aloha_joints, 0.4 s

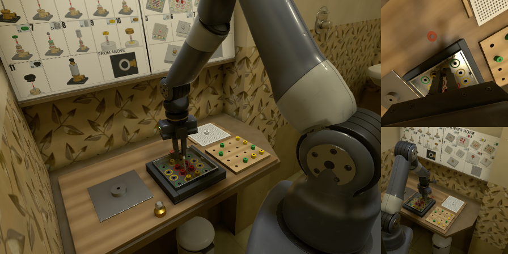R joints 18 44 95 0 42 23, 470 -129 63, -1 1 -100, -66 -75 0, 12. Torso joints 520. Base. Camera 109 390 492, 46 -75 -47, -87 -50 -5
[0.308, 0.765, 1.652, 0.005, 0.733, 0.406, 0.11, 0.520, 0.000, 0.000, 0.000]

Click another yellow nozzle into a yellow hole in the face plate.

[0.308, 0.812, 1.653, 0.006, 0.684, 0.406, 0.00, 0.520, 0.000, 0.000, 0.000]
